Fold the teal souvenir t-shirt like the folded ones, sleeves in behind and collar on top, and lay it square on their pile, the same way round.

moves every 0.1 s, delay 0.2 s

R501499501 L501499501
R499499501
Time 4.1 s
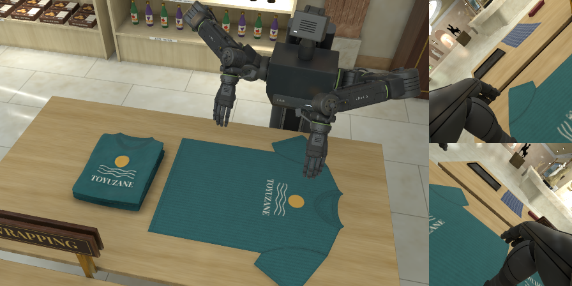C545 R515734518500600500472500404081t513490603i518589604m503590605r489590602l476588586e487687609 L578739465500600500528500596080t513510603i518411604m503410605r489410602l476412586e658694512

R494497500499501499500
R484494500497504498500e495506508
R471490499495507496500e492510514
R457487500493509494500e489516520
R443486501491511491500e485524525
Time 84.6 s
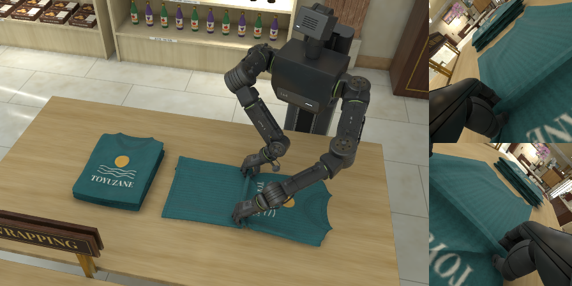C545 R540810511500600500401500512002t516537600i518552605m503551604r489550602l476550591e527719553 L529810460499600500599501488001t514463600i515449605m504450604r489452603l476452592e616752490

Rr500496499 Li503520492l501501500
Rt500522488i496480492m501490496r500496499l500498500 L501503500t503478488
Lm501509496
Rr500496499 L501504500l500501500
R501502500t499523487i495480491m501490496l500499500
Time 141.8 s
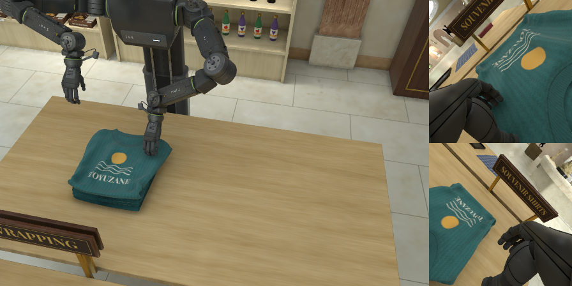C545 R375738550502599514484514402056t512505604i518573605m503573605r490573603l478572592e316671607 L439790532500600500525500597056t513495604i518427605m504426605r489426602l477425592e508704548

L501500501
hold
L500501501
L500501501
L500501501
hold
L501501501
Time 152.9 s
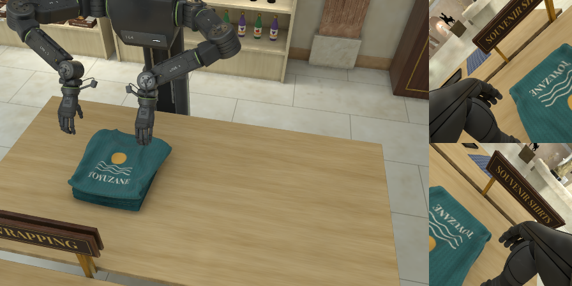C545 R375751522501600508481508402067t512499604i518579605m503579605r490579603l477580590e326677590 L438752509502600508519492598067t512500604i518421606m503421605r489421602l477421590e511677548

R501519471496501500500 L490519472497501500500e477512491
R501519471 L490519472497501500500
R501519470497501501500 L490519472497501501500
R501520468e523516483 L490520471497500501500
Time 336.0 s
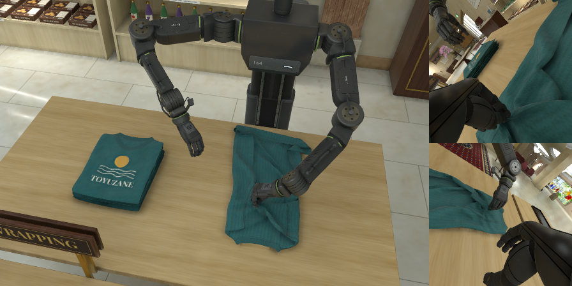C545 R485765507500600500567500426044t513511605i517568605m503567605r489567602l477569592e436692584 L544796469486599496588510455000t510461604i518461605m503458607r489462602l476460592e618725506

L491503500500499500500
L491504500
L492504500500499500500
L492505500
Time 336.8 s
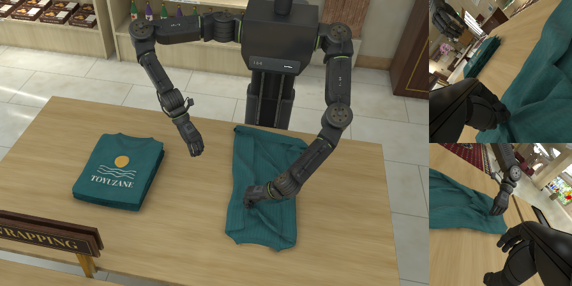C545 R484765507500600500567500426044t513511605i517568605m503567605r489567602l477569592e436692584 L537800469486599495589510456000t510461604i518461605m503458607r489462602l476460592e609727507

L498504501
hold
L501501501
L501500501
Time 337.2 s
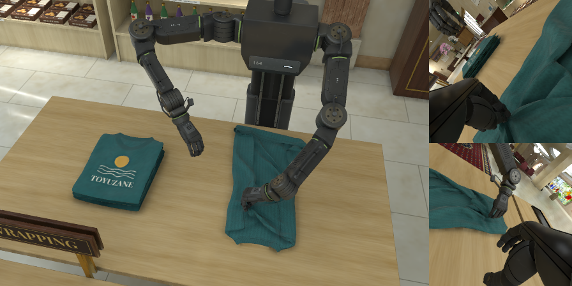C545 R484765507500600500567500426044t513511605i517568605m503567605r489567602l477569592e436692584 L535802469487599495589510456000t510461604i518461605m503458607r489462602l476460592e605729508

hold
hold
hold
hold
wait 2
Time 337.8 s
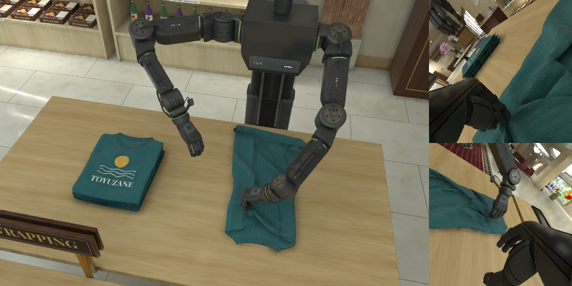C545 R484765507500600500567500426044t513511605i517568605m503567605r489567602l477569592e436692584 L535802469487599495589510456000t510461604i518461605m503458607r489462602l476460592e604729508

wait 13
L501501502500499501500t506472483i497517491m502512493r500499500l500499500
L501503502t504489494i499503498m501499498r499490501l498492501
L501504502t502513500i500484501m501485499r498477501l498478501
L500503502t503524502i501473502m500479500r498472501l500473500
L500502502t504531501i499473500m501478499r500481499
L500502501t502522501i499482499m500487499r502490499
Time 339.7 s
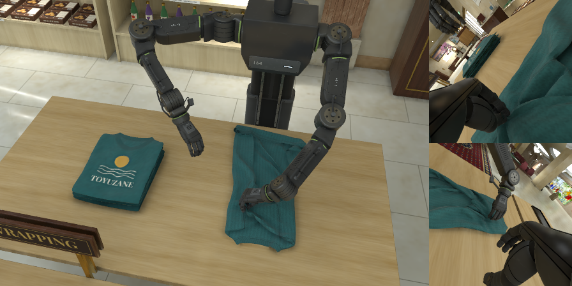C545 R485765507500600500567500426044t513511605i517568605m503567605r489567602l477569592e436692584 L535804469486599495590511457000t510465603i518454605m503450606r488447603l474447594e604729509

L500501501t500509500i499494499r502497499l502496499
L500500501i500499500m500499499l501498499
L499499502
hold
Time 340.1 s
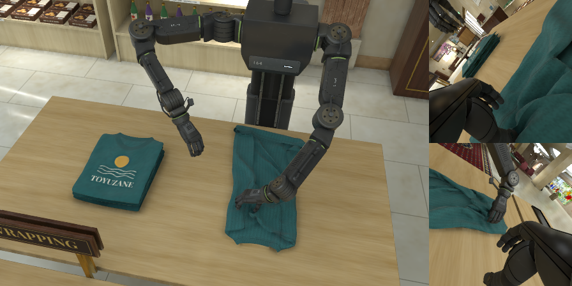C545 R484765507500600500567500426044t513511605i517568605m503567605r489567602l477569592e436692584 L535805469486599495590511457045t513490605i517432605m503433605r489433602l477431592e602730510

L499499502
L499498502
hold
L500497502
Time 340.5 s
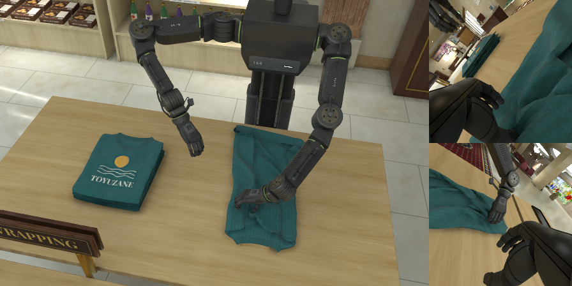C545 R484765507500600500567500426044t513511605i517568605m503567605r489567602l477569592e436692584 L534805469486599495590511457044t513489605i518432605m503433605r489433602l477431591e602730510

L500497502
L500496502
hold
hold
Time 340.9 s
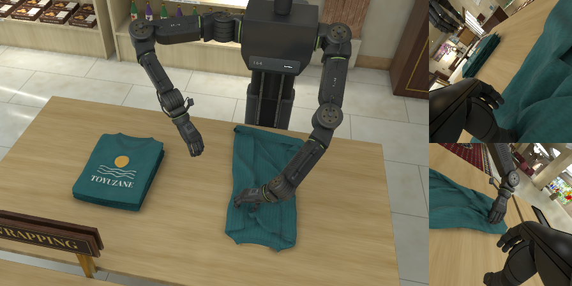C545 R484765507500600500567500426044t513511605i517568605m503567605r489567602l477569592e436692584 L533804469486599495590511457044t513489605i518432605m503433605r489433602l477431591e602730510

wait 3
L501497501
L500495501
R501499500 L499491502e503493496
L499487502
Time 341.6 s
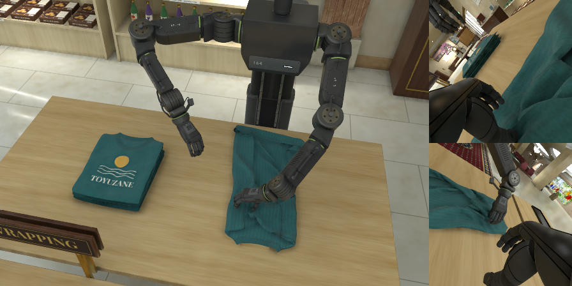C545 R484765507500600500567500426044t513511605i517568605m503567605r489567602l477569592e436692584 L533803469486599495590511457044t513489605i518432605m503433605r489433602l477431591e602730509

R501499500500501501500 L500483502
L500479502
R501499501500502501500 L500475503500499500500
R501499501500502500500 L502473503500497499500
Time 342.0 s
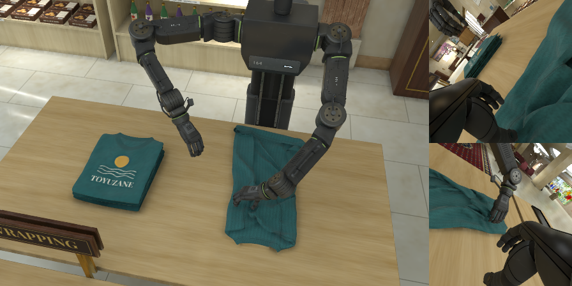C545 R484765507500600500567500426044t513511605i517568605m503567605r489567602l477569592e436692584 L532800469486599495590511457044t513489605i518432605m503433605r489433602l477431591e605727507

R502499500499505499500 L507470502501493498500
R503500499499507499500 L513469503502489498500
R505500499498508499500 L521469504502485498500e540474492
R507499498498508499500 L527469504502484498500e543471494
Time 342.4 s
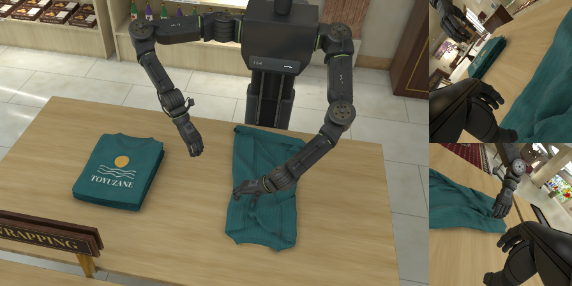C545 R484765507500600500565500424044t513511605i517568605m503567605r489567602l477569592e436692584 L533792470487599494591509460044t513489605i518433605m503433605r489433602l477431591e612722504

R508499498498509499500e501498496 L532472505502483498500e542470496
R508499498498509499500 L533475505503484498500e538472499
R508499498498509499500 L531480504502484498500
R508499497498508499500 L528484504502484499500
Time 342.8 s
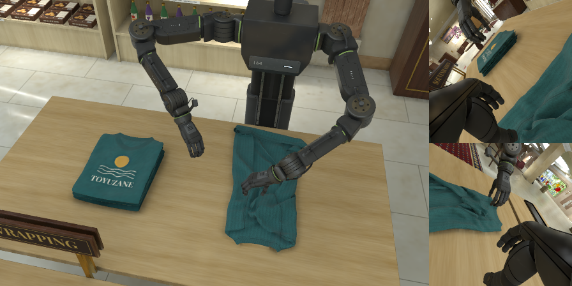C545 R486765506501600498557498418044t513511605i517568605m503567605r489567602l477569592e436693584 L541781470491599494597507477044t513489605i518433605m503433605r489433602l477431591e626713501

R509499497498507499500 L525487504502483500500
R509500497498507499500 L524488504502483501500
R509500497498506499500 L523489503501483501500
R509500497498506499500 L522489504501483501500
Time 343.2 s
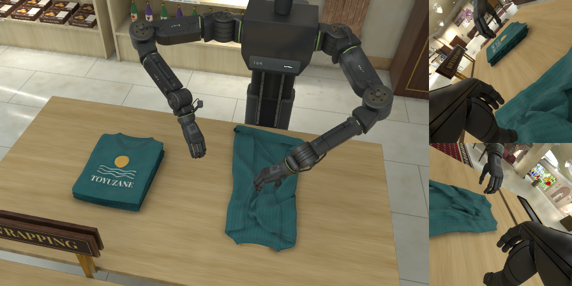C545 R488765505502600496548495413044t513511605i517568605m503567605r489567602l477569592e437693583 L550776471494600494600506497044t513489605i518433605m503433605r489433602l477431591e637704502

R509500496498506499500 L521490504501483501500
R509500496498507500500 L521491504501483501500e516481506
R510500496498507500500 L521491504501484501500e516485507
R510501496499506500500 L520492504501484501500e518490509
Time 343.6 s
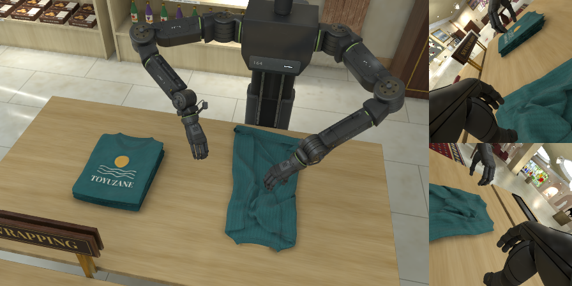C545 R491766503503600493542493409044t513511605i517568605m503567605r489567602l477569592e437694581 L558772471494600494598507517044t513489605i518433605m503433605r489433602l477431591e645697503

R510501496499506499500 L519493505502483502500e518497510
R510501496499506499500 L519494504501483502500e519505512
R510500496498507499500 L519494504501483501500
R510500497498506500500 L519495504501483501500
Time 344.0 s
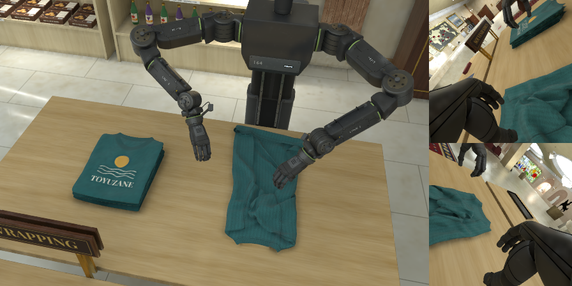C545 R494766501502600492535492407044t513511605i517568605m503567605r489567602l477569592e438696578 L565770472494600494593508535044t513489605i518433605m503433605r489433602l477431591e651694506

R510500497498506499500 L518497504501483501500
R509500496498506499500 L518497503501483501500
R509501496498507499500 L517498503500483501500
R509501496498508500500 L517498503499483502500
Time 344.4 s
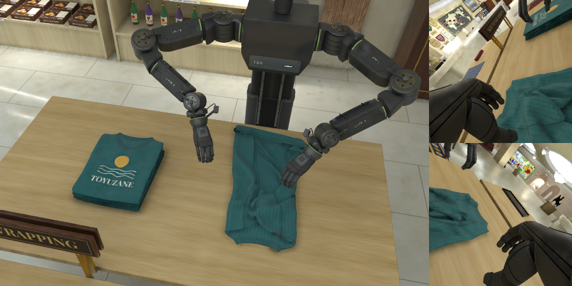C545 R497766499503599490528490405044t513511605i517568605m503567605r489567602l477569592e439698575 L571768473494600495584508553044t513489605i518433605m503433605r489433602l477431591e658697511

R508501497498508500500 L517499504498483502500
R508501497498509500500 L516500504498483502500
R508500497498509500500 L516500504498484501500
R508501497498509500500 L516500504497484501500
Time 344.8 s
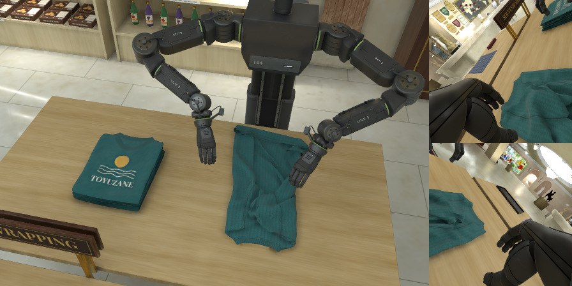C545 R500767497502599488519488403044t513511605i517568605m503567605r489567602l477569592e440701572 L577768473493599493572510569044t513489605i518433605m503433605r489433602l477431591e664701515

R508500497498509500500 L515499504497484501500
R508501497498508500500 L514499504497484501500
R508501497498508500500 L512500504498485501500
R506501497498507500500 L511500504498486501500
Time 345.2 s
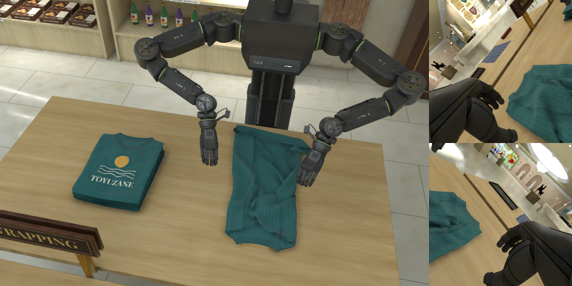C545 R502767496501599485509485401044t513511605i517568605m503567605r489567602l477569592e442704569 L582768474493599489557513581044t513489605i518433605m503433605r489433602l477431591e668704519

R505500498499506500500 L510500503498488501500
R504500499499505500500e505501490 L508500503498490501500
R504500499499505500500 L507499502499492501500e500500500
L505500502499493501500
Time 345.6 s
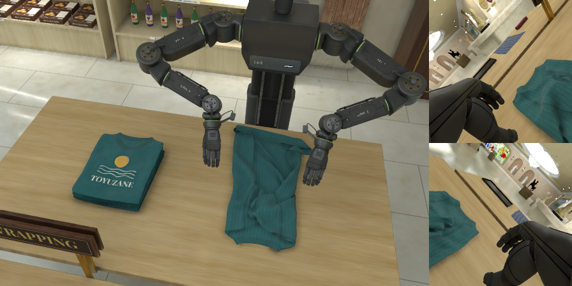C545 R504768494500599484500484401044t513511605i517568605m503567605r489567602l477569592e444706565 L586768474494599486543516589044t513489605i518433605m503433605r489433602l477431591e669706522

R502500500500503500500 L504499502
L502499502499497500500
R501500501
hold
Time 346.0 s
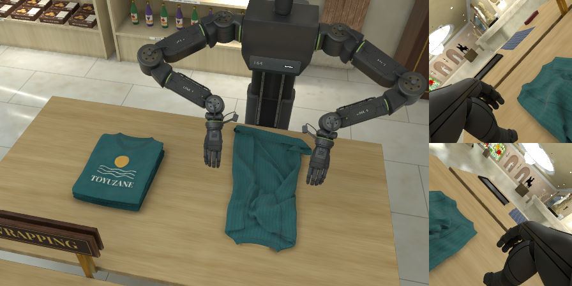C545 R505768494499599483496483402044t513511605i517568605m503567605r489567602l477569592e445706563 L588768474494598484535517592044t513489605i518433605m503433605r489433602l477431591e670706522

L500500501
hold
hold
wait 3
L499500501
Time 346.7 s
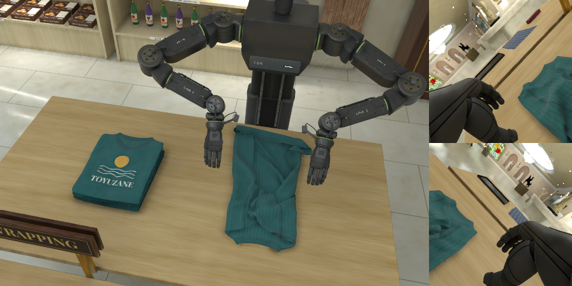C545 R506768494499599483495483402044t513511605i517568605m503567605r489567602l477569592e445706563 L588768475494598483534518592044t513489605i518433605m503433605r489433602l477431591e670706522

R499500501
hold
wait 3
B495500500
B487500501
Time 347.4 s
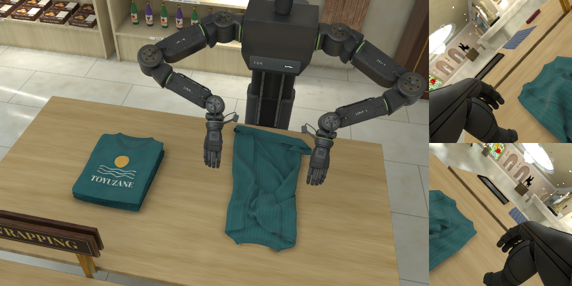C545 R505768494499599483495483402044t513511605i517568605m503567605r489567602l477569592e445706563 L588768474494598483534518592044t513489605i518433605m503433605r489433602l477431591e669707522

B476499502
R501497505 B467499502
B458499502
L500498503500500500500 B451498503
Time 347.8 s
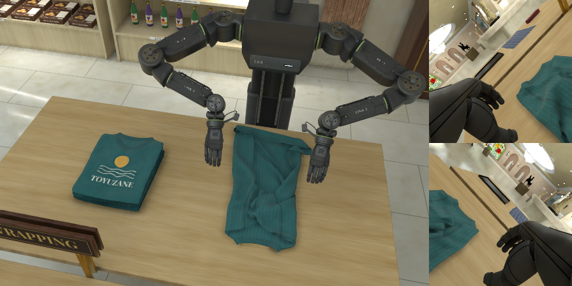C545 R506769498499599484495484401044t513511605i517568605m503567605r489567602l477569592e446706568 L589768479494598484533517593044t513489605i518433605m503433605r489433602l477431591e671707527

B445498504
B440498504
B435498504
B432498504
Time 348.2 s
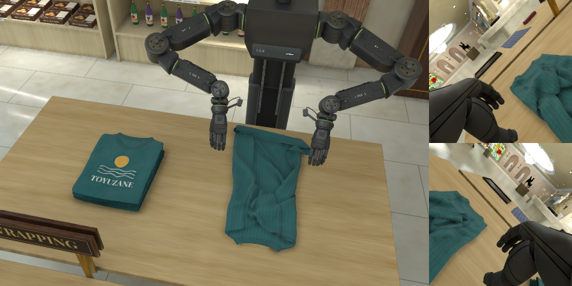C545 R511768518499599483496483402044t513511605i517568605m503567605r489567602l477569592e450706587 L594768500494598483533518593044t513489605i518433605m503433605r489433602l477431591e675706548

B430498504
L500499502 B431498504
B432498504
B435498504
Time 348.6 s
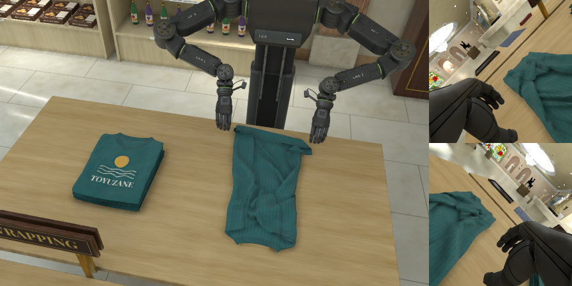C545 R517768546499599483497483401044t513511605i517568605m503567605r489567602l477569592e455706614 L600768529495598483532518593044t513489605i518433605m503433605r489433602l477431591e680706578

B439498504
B445498504
B451498503
B459498503
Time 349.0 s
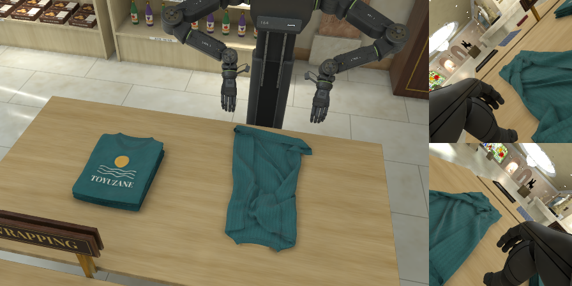C545 R523768574499599483499483401044t513511605i517568605m503567605r489567602l477569592e460706640 L606768557495598483530518594044t513489605i518433605m503433605r489433602l477431591e685707607

B468499502
B477500501
B486500501
hold
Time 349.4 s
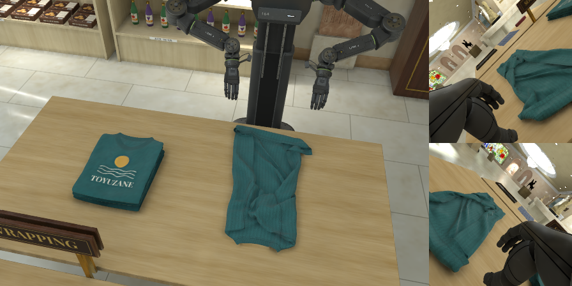C545 R526768592500599483500483401044t513511605i517568605m503567605r489567602l477569592e463707657 L610768576495598483530518594044t513489605i518433605m503433605r489433602l477431591e688707626

hold
hold
hold
hold
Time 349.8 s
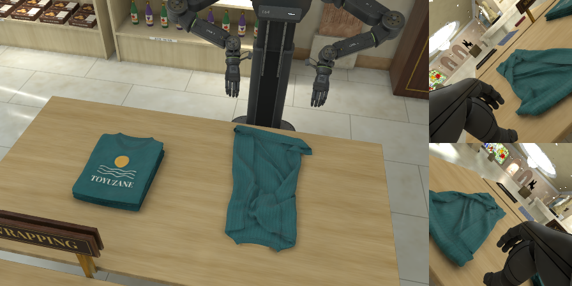C545 R527768594500599483500483401044t513511605i517568605m503567605r489567602l477569592e463706660 L610768579495598483529518594044t513489605i518433605m503433605r489433602l477431591e689707630

hold
hold
hold
R501501499t500499500i500501500m500501500r500502500l500501500 L500501499500501500500t500501500i500499500m500499500r500499500l500499500
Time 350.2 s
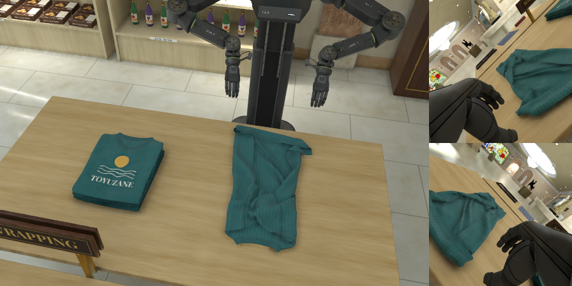C545 R527768594500599483500483401044t513511605i517568605m503567605r489567602l477569592e463706660 L610768579495598483529518594044t513489605i518433605m503433605r489433602l477431591e689706630

R502502499t500494500i500506500m500507500r500507500l501504500 L500501497500502500500t500506500i500494500m500493500r500493500l501496501
R503503497501501500500t500488500i500512500m500513500r500513500l500511498 L500503494501504500500t500510500i500490500m500490500r500490500l500491499
R505505495502502500500t500484500i500516500m500517500r501513500l500514496 L500505490501505499500
R507509492503503500500t500483499i500514500m500517500r500517500l500512495 L500508485502508499500
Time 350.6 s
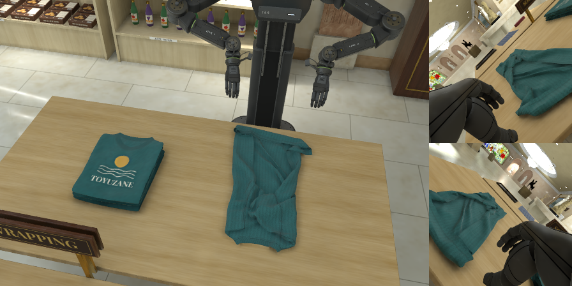C545 R527768594500599483500483401046t513510605i517569605m503569605r489569602l477571592e463707660 L610768579495598483530517594046t513490605i518431605m503431605r489431602l477429592e689706630

R509512490503503500500l500508496 L500511481502509499500l500498499
R510514488503503500500i500505499r500507500 L500513479503511499500
R511514488503503500500 L499514479503512499500
R511514488503504500500l500501499 L499515479503512499500
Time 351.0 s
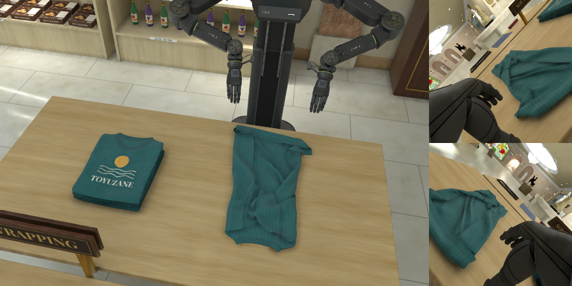C545 R529771591499599486497486401081t513491604i518587605m503588606r489588602l477585587e466708656 L610771574495599486538515591063t513499605i518423605m503423605r489423602l477422591e688706629

R511515488503504499500 L499515479502512499500
R510516488503504499500 L498516479502512499500
R510516488503503500500 L498516480503512499500
R510516488503503500500 L498517481503512498500
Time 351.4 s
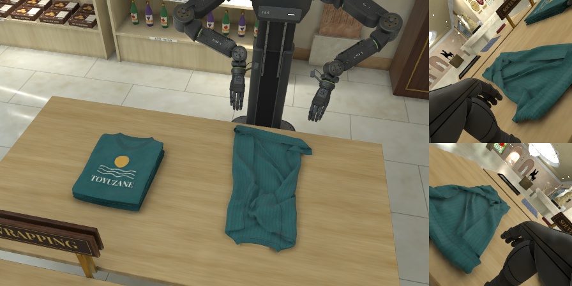C545 R532776587499600490493490401081t513489603i518589604m503590606r490590602l477586587e471712651 L609776567495599490550511586064t513499605i518423605m503423605r489423602l477423591e685706625

R511516488504503500500e519506484 L498517481503512498500e476489478
R511517488504503500500 L498518481502512498500e471487475
R511517488504503500500 L498518480502512498500e468487475
R511517487504503499500 L498518480501512498500e467494477
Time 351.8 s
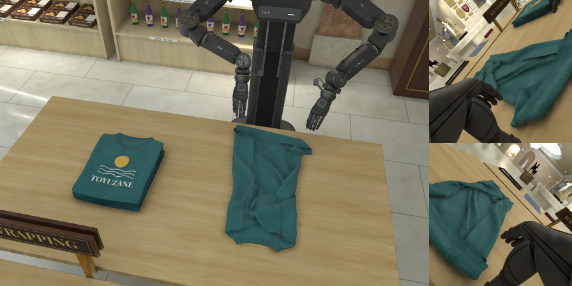C545 R536782582499600494489494401081t513490603i518589604m503590606r490590602l477585587e477715646 L608783560495600495563507578064t513499605i518423605m503423605r489423602l477424591e678704619

R511518487504503499500 L498519479501511497500e471509484
R510518488505502499500 L498519481501511497500
R509518490505502500500 L497521485502511498500
R507519492504502500500 L498522491502511499500
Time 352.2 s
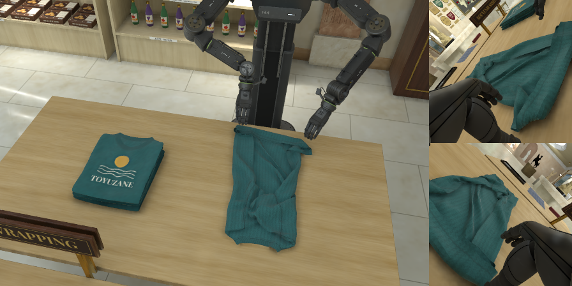C545 R539788578500600500485500401081t513489603i518589604m503590606r490590602l477585587e483717641 L608789553498600498573503568064t513499605i518423605m503423605r489423602l477424591e668701612

R506520495503502500500 L499523496501508499500
R503519497502501500500 L499521500500505500500
R502516498 L499518501
R500512500501500499500 L499513502
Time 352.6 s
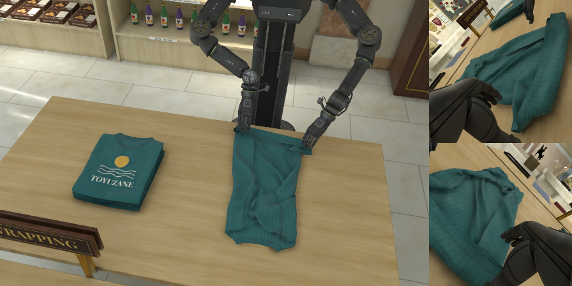C545 R542795574501600505483505402081t513489603i518589604m503590606r490590602l477586587e489720638 L607797548500600500581500559064t513499605i518423605m503423605r489423602l477424591e662713613

R500508501 L500508502
R500504501
L500501501
hold
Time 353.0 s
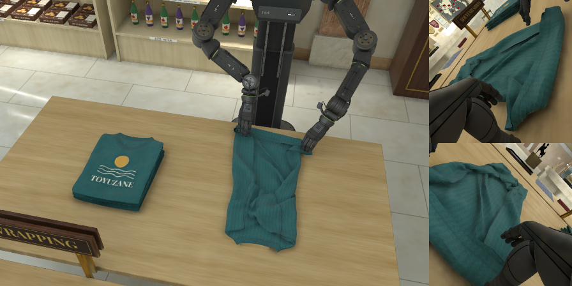C545 R542800574501600507483507402081t513489603i518589604m503590606r490590602l477586587e492723638 L607802548499600500582500558064t513499605i518423605m503423605r489423602l477424591e660718614

hold
hold
R499500501 L499500502
R499502502 L499501502
R499504503 L499503502
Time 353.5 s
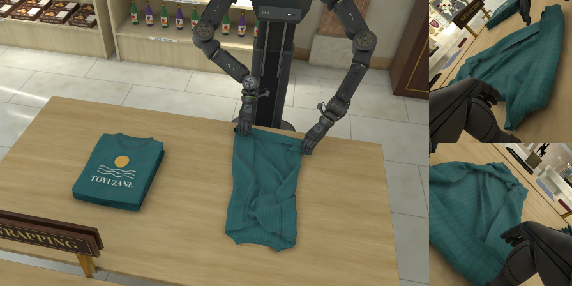C545 R542801574502600507483507402081t513489603i518589604m503590606r490590602l477586587e492723638 L607803548499600500582500558064t513499605i518423605m503423605r489423602l477424591e660719614

R500506503 L499505502500500499500
R500507503 L499507502
R500507503 L499508502
R500507504 L499508502
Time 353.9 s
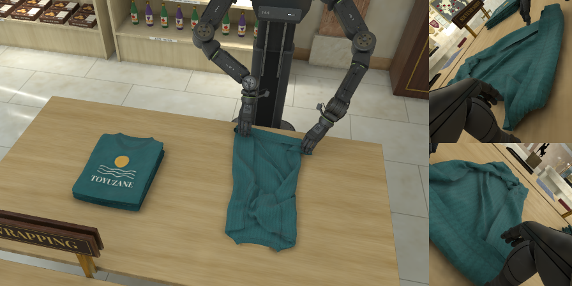C545 R542802574502600507483507402081t513489603i518589604m503590606r490590602l477587586e492724638 L606804548500600500582500558064t513499605i518423605m503423605r489423602l477424591e659720614

R500507504 L499507502
R500507504e504501499 L499506501
R500507504 L499507502
R500506503 L499506502
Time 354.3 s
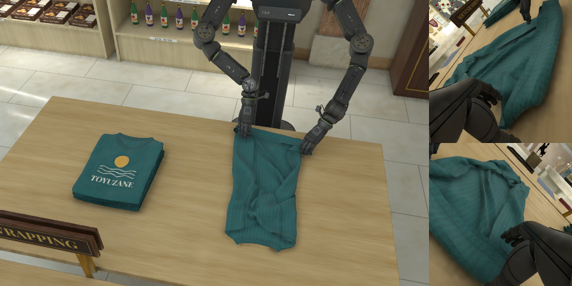C545 R542804575502600507483507402081t513489603i518589604m503590606r490590602l477587586e493725639 L606807549500600500582500558064t513499605i518423605m503423605r489423602l477424591e657722614

R500504502500500501500 L499504502
R500502502
hold
hold
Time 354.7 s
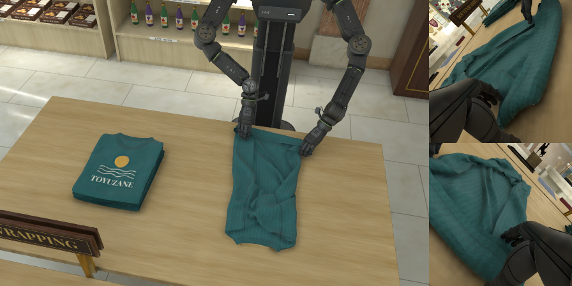C545 R543807576501600507483507402081t513489603i518589604m503590606r490590602l477587586e494726639 L606809549500600500582500558064t513499605i518423605m503423605r489423602l477424591e656724615

hold
Lt500497500i500505500m500505500r500504500l499505501
Ll499505501
L500499501t500497500i500505500m500505500r500504500l500504500
Lt500497500i500505500m500505500r500505500l500500499
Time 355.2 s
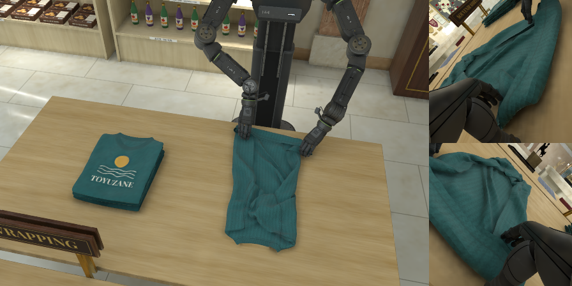C545 R543807576501600507483507402081t513489603i518589604m503590606r490590602l477587586e494726639 L606809549500600500582500558061t513498605i517425605m503425605r489424602l477427592e656724615

Lt500497500i500505500m500505500l500498498
Lt500497500i500505500m500505500r500505500l499498498
Lt500496500i500505500m500505500r500505500
Li500505500m500505500r500505500
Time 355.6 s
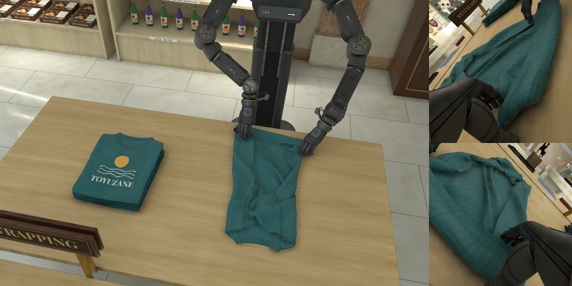C545 R543807576501600507483507402081t513489603i518589604m503590606r490590602l477587586e494726639 L606810549500600500582500558051t513495605i517431605m503431605r489430602l478432593e656724615

Lt500496500i500505500m500505500r500505500l499502499
Lt500496500i500505500m500505500r500505500l500505500
Lt500496500i500505500m500505500r500505500l500506500
Lt500495500i500505500m500505500r500506500l500506500
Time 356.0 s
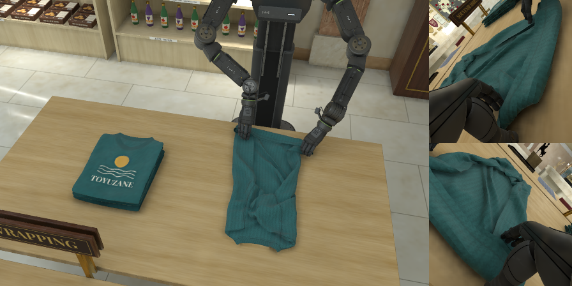C545 R543807576501600507483507402081t513489603i518589604m503590606r490590602l477587586e494726639 L606810549500600500582500558041t513491605i517436605m503437605r489436602l477431591e656724615

Lt500495500i500505500m500505500r500506500l500506500
Lt500495500i500505500m500505500r500506500l500506500
Lt500495500i500505500m500505500r500506500l500505500
L500499502t500494500i500505500m500505500r500506500l500505500
